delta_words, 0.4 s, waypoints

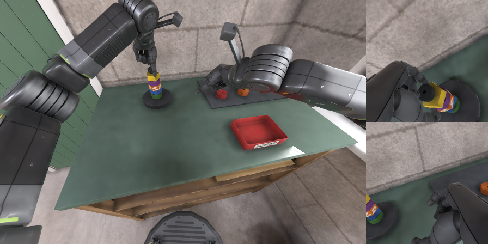R 68 243 393, -65 70 28, 40 0 92, 44, tips 15 6 124, 15 87 125, 6 44 74, -10 40 66, -21 39 60. L -126 236 500, 0 100 0, 34 0 -94, 33, tips 15 -15 124, 16 -82 125, 6 -43 74, -10 -40 66, -21 -40 59. Base. Head 2 39. Camera 402, -1 75 66, 100 1 0

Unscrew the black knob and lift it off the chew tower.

R left 2 up 1 near 1 tipaway 0 open 1t500500500i500501500m500500500r500499500l500500500 L left 10 up 1 near 34 tipaway 0 close 2t500500500i498505500m500500500r500500499l500500499 B500500501
